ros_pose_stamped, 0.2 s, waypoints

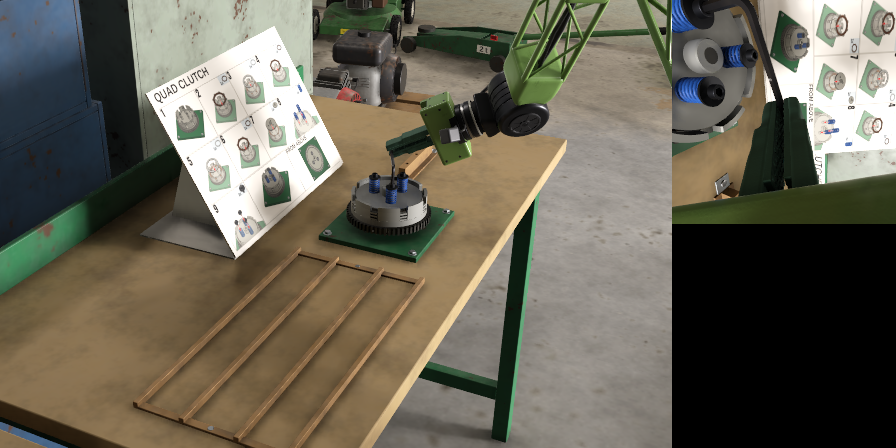R 967 -17 124, 55 72 -42, 21 37 90, 4. Base. Camera -247 809 765, 76 -45 -47, -51 -86 1
pose: {position: {x: 0.9669, y: -0.0175, z: 0.1237}, orientation: {x: 0.248, y: 0.806, z: 0.504, w: 0.188}}
gripper: {position: 0.0039}
base: {forward: 0.0000, left: 0.0000, turn_left: 0.000}

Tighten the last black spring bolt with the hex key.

pose: {position: {x: 0.9569, y: -0.0319, z: 0.1238}, orientation: {x: 0.333, y: 0.778, z: 0.478, w: 0.235}}
gripper: {position: 0.0000}
